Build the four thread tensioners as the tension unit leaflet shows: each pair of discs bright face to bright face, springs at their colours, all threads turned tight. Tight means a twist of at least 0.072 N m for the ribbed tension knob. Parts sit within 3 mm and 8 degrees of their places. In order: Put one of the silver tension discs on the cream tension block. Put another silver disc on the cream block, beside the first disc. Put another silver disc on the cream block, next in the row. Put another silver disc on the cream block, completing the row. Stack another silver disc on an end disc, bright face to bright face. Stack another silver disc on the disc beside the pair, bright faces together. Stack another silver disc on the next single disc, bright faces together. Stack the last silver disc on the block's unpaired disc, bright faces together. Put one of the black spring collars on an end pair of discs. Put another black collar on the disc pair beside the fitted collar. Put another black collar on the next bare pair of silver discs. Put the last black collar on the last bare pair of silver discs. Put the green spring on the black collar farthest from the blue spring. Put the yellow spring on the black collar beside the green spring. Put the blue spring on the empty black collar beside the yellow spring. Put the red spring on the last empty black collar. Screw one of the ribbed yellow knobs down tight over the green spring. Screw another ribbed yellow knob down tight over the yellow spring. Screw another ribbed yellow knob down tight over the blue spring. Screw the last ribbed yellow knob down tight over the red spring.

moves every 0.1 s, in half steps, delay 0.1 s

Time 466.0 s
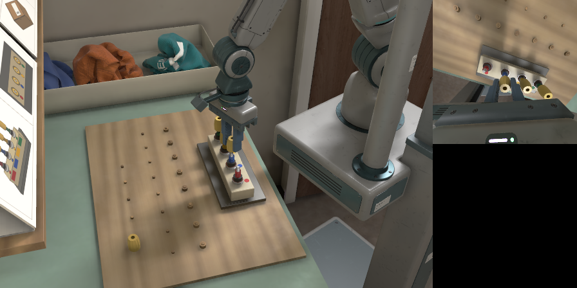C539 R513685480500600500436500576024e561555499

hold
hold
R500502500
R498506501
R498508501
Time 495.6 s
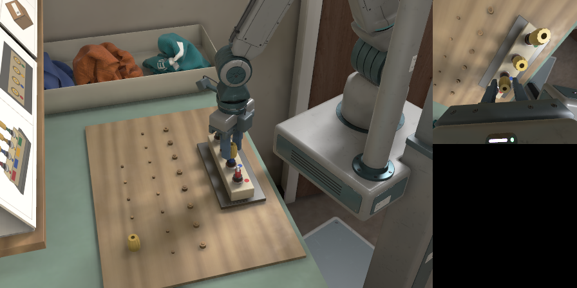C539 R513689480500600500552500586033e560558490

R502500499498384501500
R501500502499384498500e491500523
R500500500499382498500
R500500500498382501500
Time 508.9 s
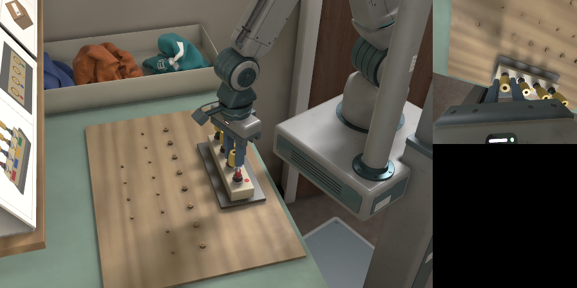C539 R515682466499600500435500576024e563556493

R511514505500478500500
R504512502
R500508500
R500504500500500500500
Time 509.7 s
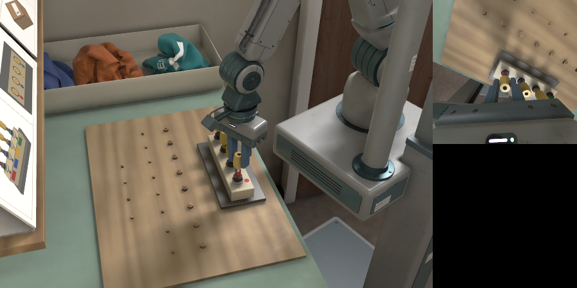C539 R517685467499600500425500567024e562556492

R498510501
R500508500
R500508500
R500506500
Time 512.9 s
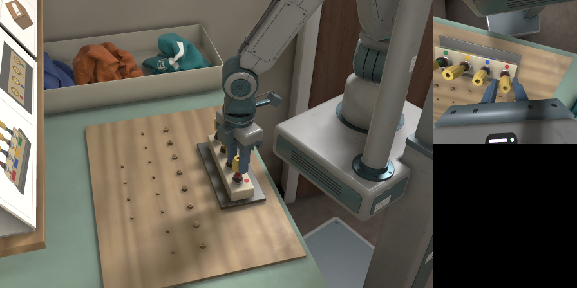C539 R516689467500600499555500417033e569560472

R500500500500444500500
R500498500500414500500
R500498500500396500500
R503500501500386500500
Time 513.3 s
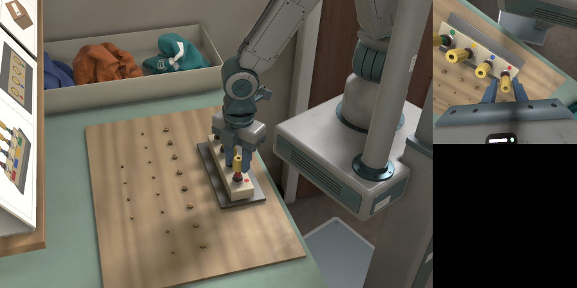C539 R516688467500600500590500456033e567559477

R501500502499384498500
R500500500497382499500
R499500498497384499500
R500500500498384501500
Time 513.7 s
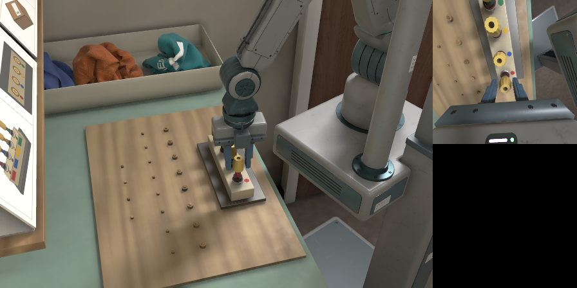C539 R516689467500600500593500536033e564558483

R500500500500384500500
R501500502500384500500
R500500500499384498500
R500498500499384498500
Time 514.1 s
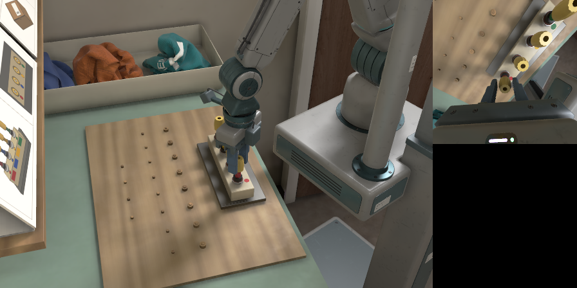C539 R516689467499600500547500588033e562558487

R500498500497384499500
R502500499498384501500
R503500501498384501500e489500519
R502500499500384500500
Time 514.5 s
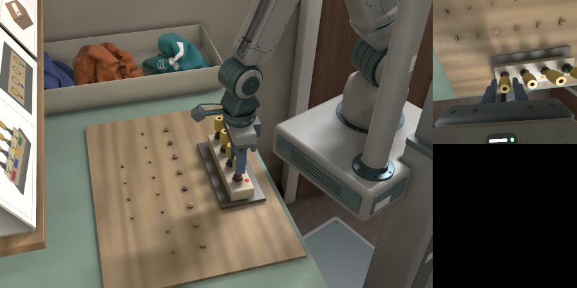C539 R516688467499600500459500591033e559557494

R500500500500384500500
R498500501500384500500
R500500500499384498500
R500500500497382499500
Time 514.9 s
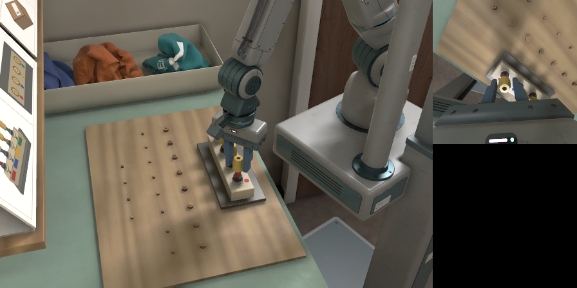C539 R516688467500600500406500533033e556558499

R500500500498384501500
R501500502498384501500
R502500499498384501500
R500500500500384500500
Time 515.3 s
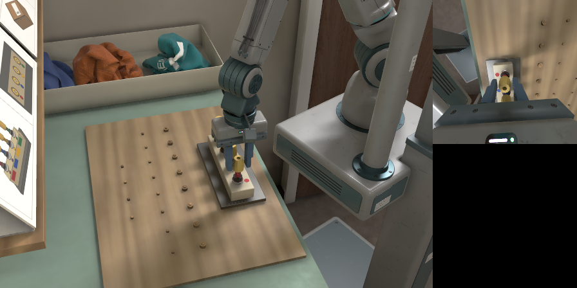C539 R517689467500600500411500454033e552559506

R500498500498384501500e485510529
R500498500498384501500
R500500500498386501500
R500500500500402500500
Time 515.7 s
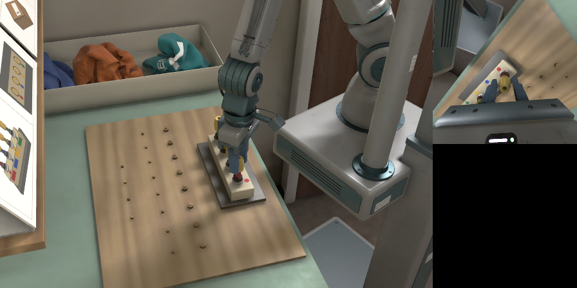C539 R516688467499600500463500407033e550561511

R500500500500424500500
R500498500500456500500
hold
R500500500
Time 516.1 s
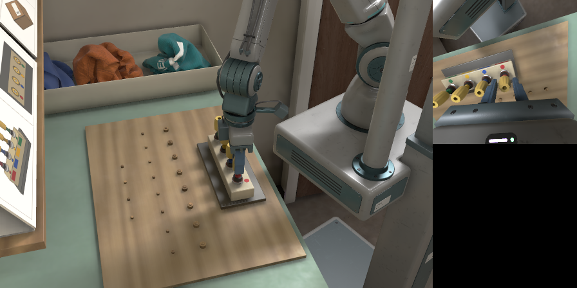C539 R516688467500600500509500400033e547563516

R500500500500500500484
R500500500
hold
hold
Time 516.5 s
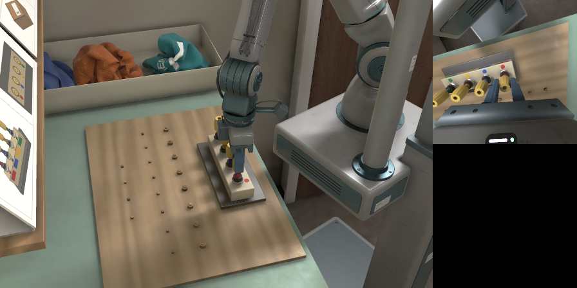C539 R516688467500600500509500400024e547563516

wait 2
R502500499500528500504
R502500499500556500500
R502500499500586500500
R502500499500602500500
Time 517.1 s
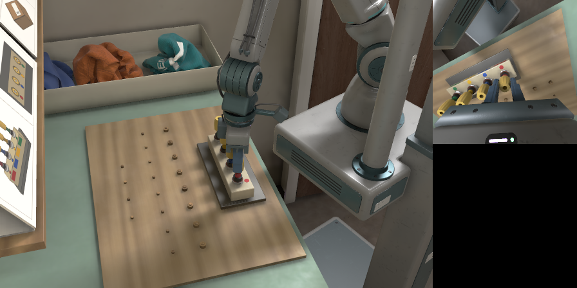C539 R516688467500600500475500403024e549562513

R502502499502614499500
R502502499502614499500
R502502499502614499500
R500502500502614499500
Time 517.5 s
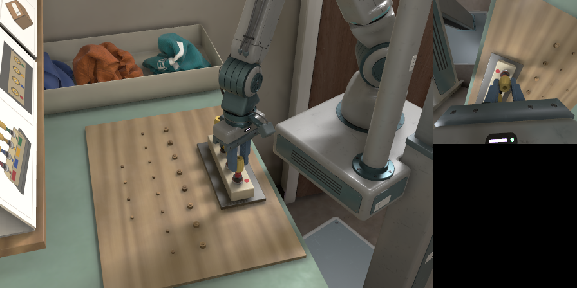C539 R516688467499600500419499441024e551560508

R500502500502616499500
R499502498502616499500
R499502498502616499500
R499502498502614499500
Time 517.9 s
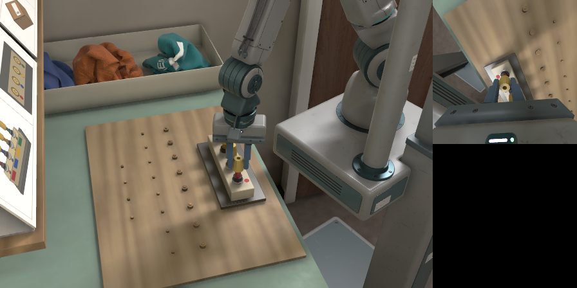C539 R517688467500600500404500528024e555558500

R499502498500614500500
R499502498500614500500
R499502498500616500500
R499502498500616500500
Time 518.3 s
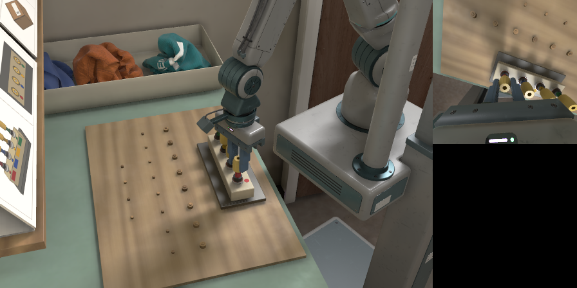C539 R517688467500600500453500588024e558557495

R497502499502614499500e516500466
R498502501502614499500
R498502501503614501500
R498504501503616501500
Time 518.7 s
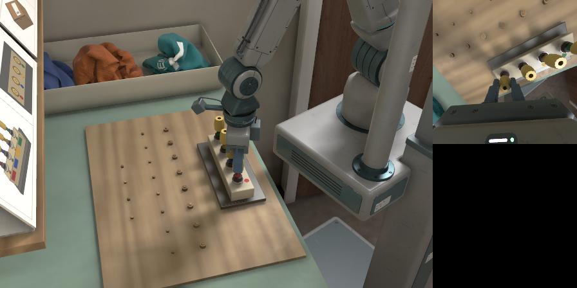C539 R517688467500600499531500595024e561557489

R498504501503616501500
R498504501503616501500
R498504501503614501500
R498504501503614501500
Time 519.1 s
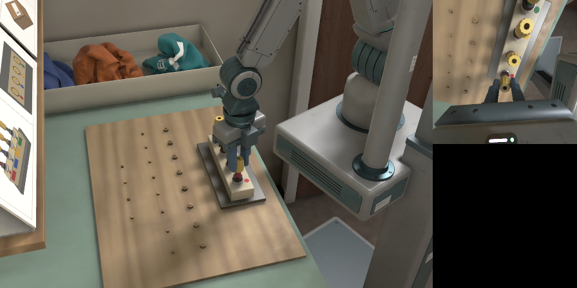C539 R517688467500600500585500552024e563558485

R498504501502614499500
R499504503502614499500
R499504503503616501500
R499504503503614501500
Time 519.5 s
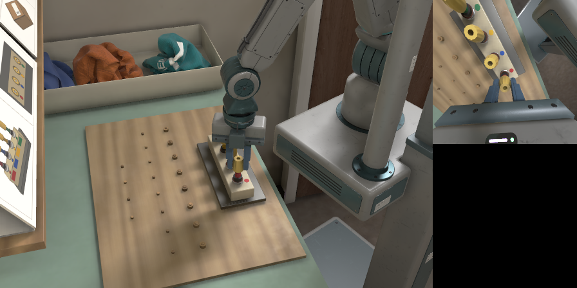C539 R517688467500600499594500466024e566558478

R499504503503600501500
R499502503501582502500
R499502503500556500500
R499502503502530499510
